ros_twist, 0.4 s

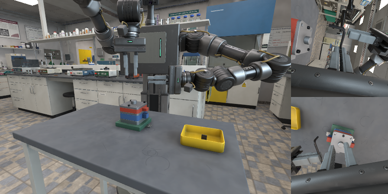R 463 27 231, 1 0 -100, 32 -95 0, 22. L 412 90 199, 26 -97 0, 0 0 100, 4. Camera 987 234 267, -94 -27 -23, -27 96 0

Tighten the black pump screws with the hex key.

right_twist: {linear: {x: -0.001, y: 0.002, z: -0.012}, angular: {x: 0.00, y: 0.00, z: -0.11}}
right_gripper: {position: 0.022}
left_twist: {linear: {x: 0.011, y: -0.131, z: 0.001}, angular: {x: 0.00, y: 0.00, z: 0.00}}
left_gripper: {position: 0.000}
